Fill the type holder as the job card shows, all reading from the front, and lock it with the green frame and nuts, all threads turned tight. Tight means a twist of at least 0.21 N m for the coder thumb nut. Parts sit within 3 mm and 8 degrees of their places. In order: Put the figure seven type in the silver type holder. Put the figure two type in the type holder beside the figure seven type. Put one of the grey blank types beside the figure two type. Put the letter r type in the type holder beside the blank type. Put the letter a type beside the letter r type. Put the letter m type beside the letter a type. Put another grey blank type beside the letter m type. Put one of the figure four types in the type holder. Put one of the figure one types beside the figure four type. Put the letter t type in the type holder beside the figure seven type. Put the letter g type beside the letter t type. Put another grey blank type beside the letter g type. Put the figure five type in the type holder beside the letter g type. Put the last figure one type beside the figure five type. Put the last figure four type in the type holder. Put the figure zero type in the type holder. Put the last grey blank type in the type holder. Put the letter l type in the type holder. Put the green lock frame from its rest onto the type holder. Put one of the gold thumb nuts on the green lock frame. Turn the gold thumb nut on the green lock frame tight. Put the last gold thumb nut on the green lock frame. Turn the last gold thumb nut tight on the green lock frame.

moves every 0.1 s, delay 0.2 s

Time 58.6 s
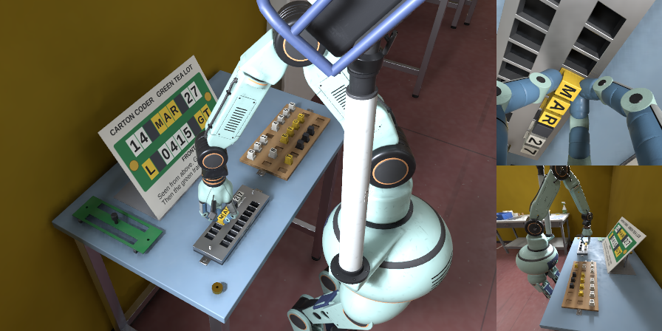C545 R477753451502600502415501552011t500474647i506504646m494504646e523618456

Rt500487499i506504500m493504500
Rt500493500i503501500m496502500
Rt500498501i501500501m498501501
hold
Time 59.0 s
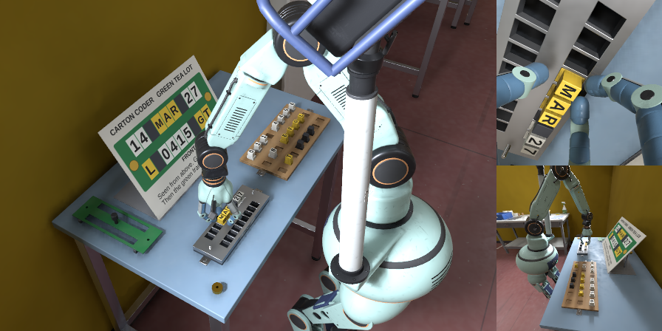C545 R477753451502600502415501552031t500460646i513508645m487508646e523618456

hold
Rt500501500m501499500
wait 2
R500493500
R500486500
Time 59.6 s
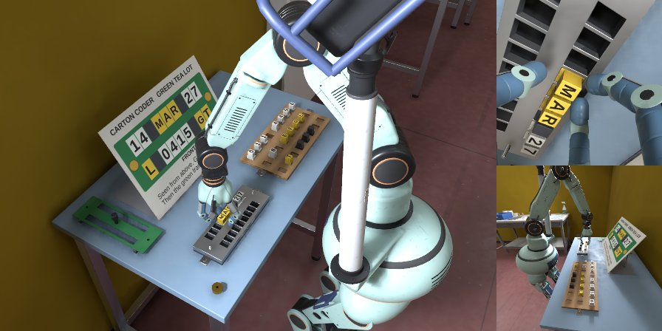C545 R477753451502600502415501552031t500460647i513507646m487508647e523618456

R503480503
R507478509
R515483521
R523492531
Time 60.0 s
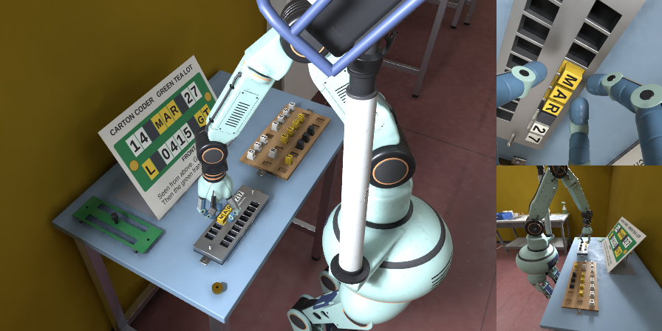C545 R478747451502600502415501552031t500460647i513507646m487508647e528615456

R529497537
R530499539
R531500540500500500500
R531500540
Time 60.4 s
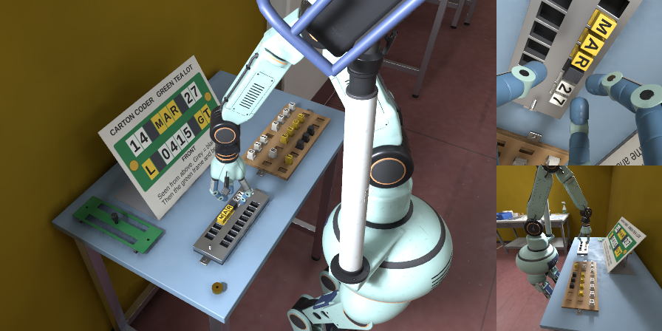C545 R487743464501600501415501552031t500460647i513507646m487508647e537610461

R531500541
R532500541
R532500541501499500500
R531500540
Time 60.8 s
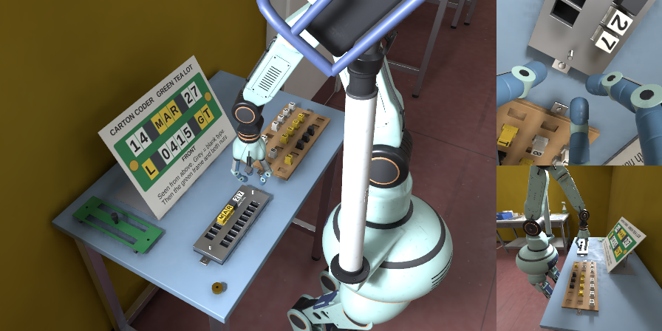C545 R501743481501600500415501552031t500460647i513507646m487508647e545608467

R531500540500500500500
R531500541
R531500542
R532501542
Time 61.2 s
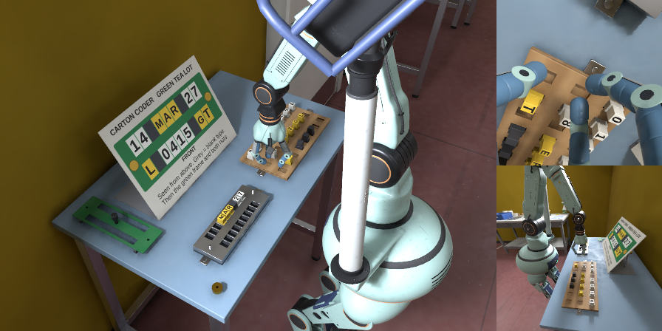C545 R514743499500600500414500552031t500460647i513507646m487508647e551607472

R531502540
R530503539500499499500
R525508533
R519514526
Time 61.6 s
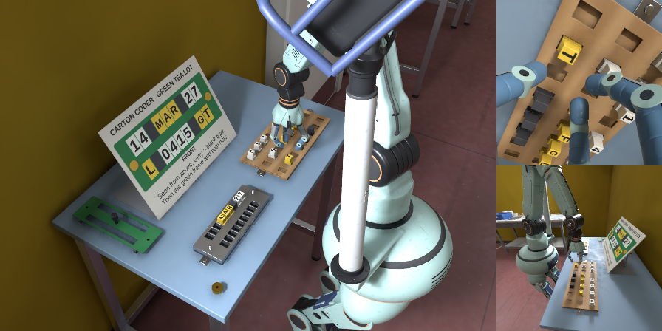C545 R528743517499600500414500552031t500460647i513507646m487508647e555608478

R511518515501500500500
R504518505
R500515501
R500511500
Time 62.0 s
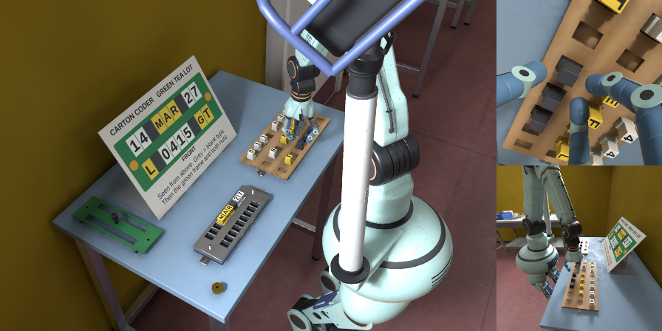C545 R537748528499600499414500551031t500460647i513507646m487508647e555612488

R500506500
hold
hold
hold
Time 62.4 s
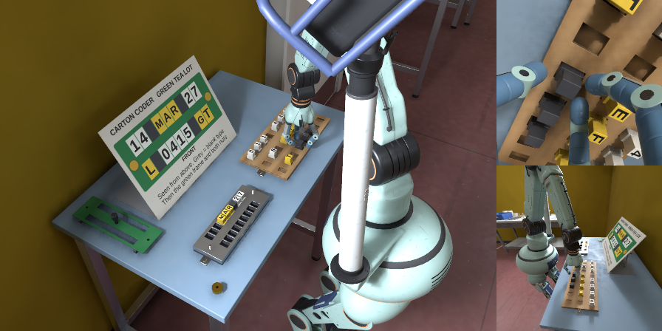C545 R537753529500600499414500551031t500460647i513507646m487508647e553614492

Rt500514500i493496499m508496499
hold
Rt500513500i493496499m507496499
hold
Rt500505500i496498499m503498499
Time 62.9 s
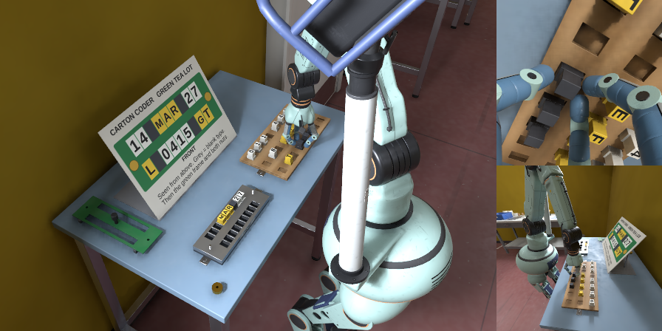C545 R537753529500600500414500551018t500470647i509505646m492505646e553614492

Rt500507499i494497498m504496498
Rt500508498i492495497m505495496
Rt500509497i491494496m506494495
Rt500510495i491493494m507493494
